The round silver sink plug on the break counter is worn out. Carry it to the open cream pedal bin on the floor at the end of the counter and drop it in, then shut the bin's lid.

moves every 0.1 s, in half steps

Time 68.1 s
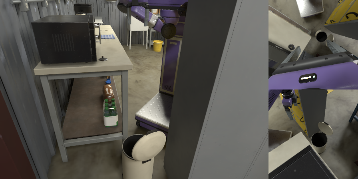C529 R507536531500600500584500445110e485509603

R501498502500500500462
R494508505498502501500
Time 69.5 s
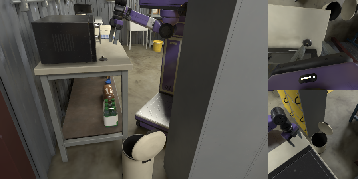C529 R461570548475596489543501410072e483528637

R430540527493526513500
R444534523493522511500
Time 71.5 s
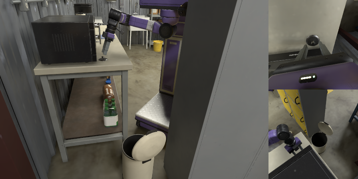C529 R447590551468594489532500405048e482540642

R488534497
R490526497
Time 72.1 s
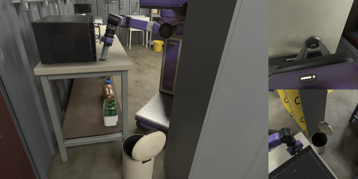C529 R445597551468594489532500405048e482544641

R501498502501502502460
R502496499500500500460
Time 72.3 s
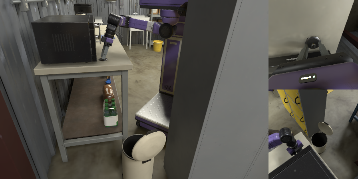C529 R445597551467594490531500405031e482544641

R502496499500500500469
hold
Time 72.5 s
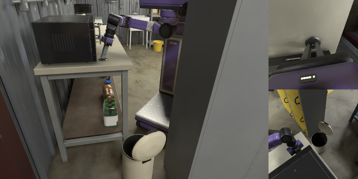C529 R445597551467594490531500405019e482544641

hold
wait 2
R503494500
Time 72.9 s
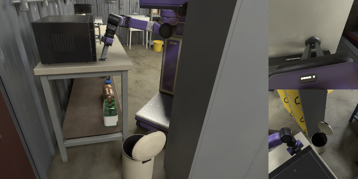C529 R445597551467594490531500405019e482543641

R503484500e501490504
R500470500e500476503
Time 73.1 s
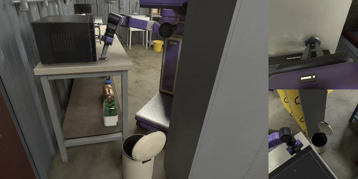C529 R445594551467594490531500405019e482543641

R500458500e500460503
R503448500e501452502
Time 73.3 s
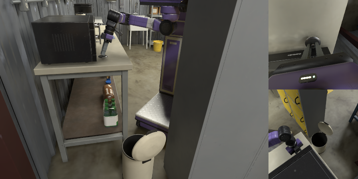C529 R445588551467594490531500405019e482535641

R503448500e501456502
R500454500e500460500
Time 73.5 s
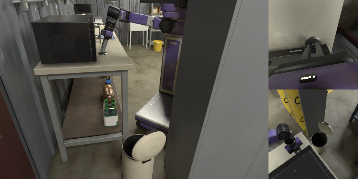C529 R445584551467594490531500405019e482533641

R502456499e500460500
R503460500e500462500
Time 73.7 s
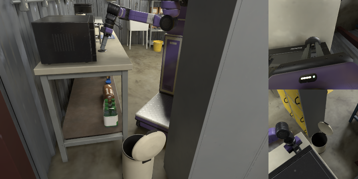C529 R445579551467594490531500405019e482528641

R503462500e500464503
R500458500e500462503
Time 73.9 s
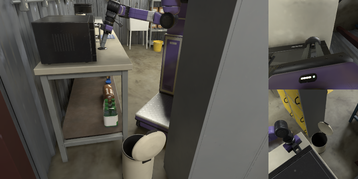C529 R445575551467594490531500405019e482524641

R500452500e500456500
R503454500e501458502
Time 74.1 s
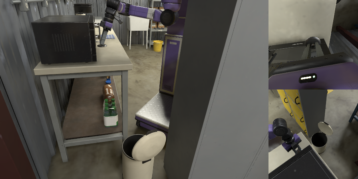C529 R445569551467594490531500405019e482517641

R503464500e501468504
R502470499e500470503
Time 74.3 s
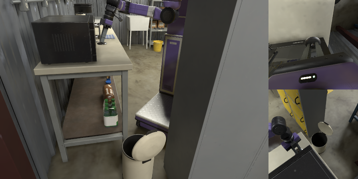C529 R445567551467594490531500405019e482516641

R502478499e500474503
hold
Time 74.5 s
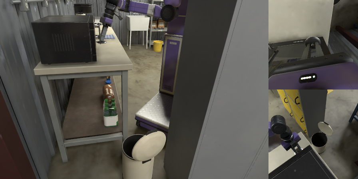C529 R445565551467594490531500405019e482513641

hold
hold
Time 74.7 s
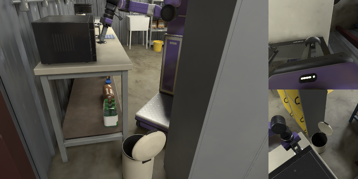C529 R445565551467594490531500405019e482513641

hold
hold
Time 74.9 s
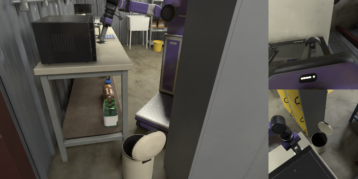C529 R445565551467594490531500405019e482513641

R517502482500502503500
R532510460501504504500
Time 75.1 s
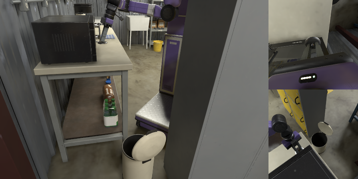C529 R447566548466594490530501405019e481513640

R546520442502506506500
R554528433502508506500
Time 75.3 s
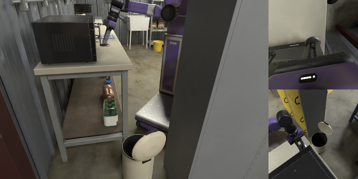C529 R453569541464593492527502404019e479512634

R561534428502510506500
R562540427502510506500e479514405
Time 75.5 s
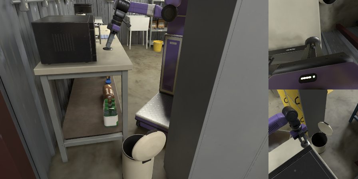C529 R459573533461592494523504403019e476512624

R561544428502510506500e483526402
R559548432501510507500
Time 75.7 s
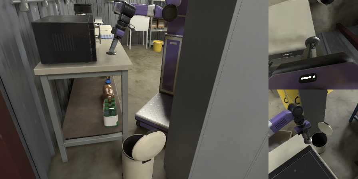C529 R466579525459591497519505402019e474515613

R558554435501510507500
R558560438502510506500
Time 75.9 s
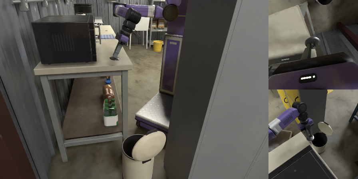C529 R472586518456590499515506401019e474518602

R554564443502512506500
R554570446502510506500e514516401
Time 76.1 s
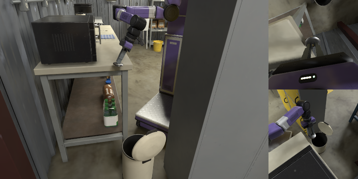C529 R478594512454589502510508401019e475522590

R551572448502510506500
R548574450501510504500
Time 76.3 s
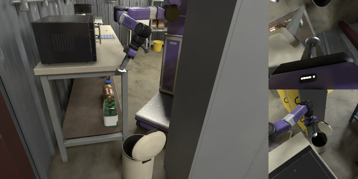C529 R483602506452588505506509401019e477524579

R545580453500508503500
R541582455497506502500
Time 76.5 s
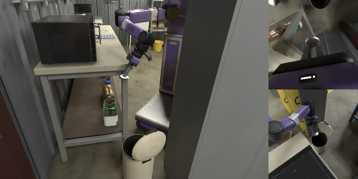C529 R488612501451587507503509400019e480530570

R540584457497506502500
R537586459498504501500
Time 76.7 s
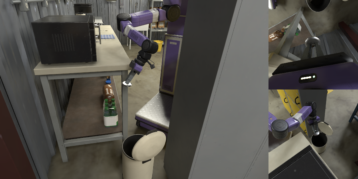C529 R492621496451587507500508400019e484536563

R533588462497504500500
R532590463e539566462
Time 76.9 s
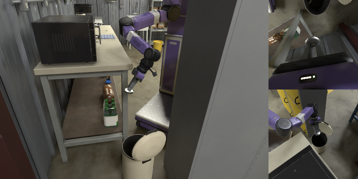C529 R496632491451587508499508400019e488542558

R529592465496502501500
R524594466494502499500
